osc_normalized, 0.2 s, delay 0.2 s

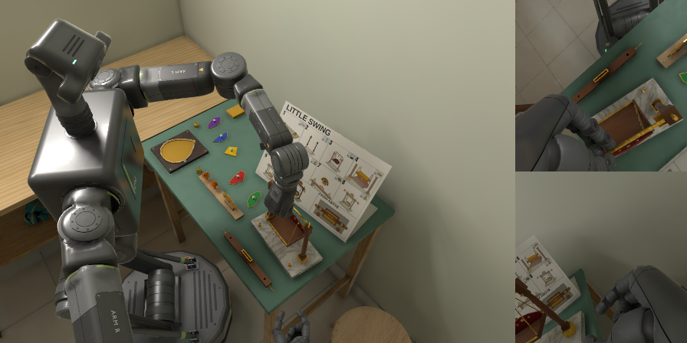R 423 -341 148, 11 94 -31, 99 -11 2, 15, tips 15 26 124, 15 68 125, 7 44 74, -10 40 66, -22 39 60. L 465 -57 229, 51 27 -82, 73 38 57, 0, tips 15 -37 124, 24 -51 126, 6 -52 125, -10 -43 56, -22 -42 51. Base. Camera 297 -648 1110, 9 63 -77, 99 -13 0

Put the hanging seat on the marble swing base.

[0.000, 0.000, 0.000, 0.000, 0.000, 0.000, 0.68, 0.000, 0.000, 0.000, 0.000, 0.000, 0.000, 0.000, 0.000, 0.000, 0.000, 0.000, 0.000, 0.000, 0.000, 0.000, 0.001, -0.001, -0.030, 0.000, 0.000, 0.000, 1.00, 0.000, 0.000, 0.000, 0.000, 0.000, 0.000, 0.000, 0.000, 0.000, 0.000, 0.000, 0.000, 0.000, 0.000, 0.000, 0.000, 0.000, 0.000]
